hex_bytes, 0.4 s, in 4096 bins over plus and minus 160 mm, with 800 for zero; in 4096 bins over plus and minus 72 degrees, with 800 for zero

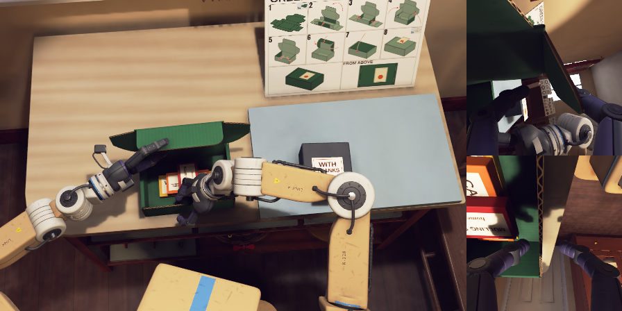R -120 1325 391, -53 85 -5, 10 0 -99, 36, tips 0 -27 146, 0 26 146. L -149 1179 491, 83 -7 55, 1 -99 -14, 40, tips 0 31 145, 0 -26 147. Base. Camera 1389, 1 93 37, 100 -1 0

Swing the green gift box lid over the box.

800800800800800800B6C800800800800800800800800800800800800BE68007D180B800800800800800800
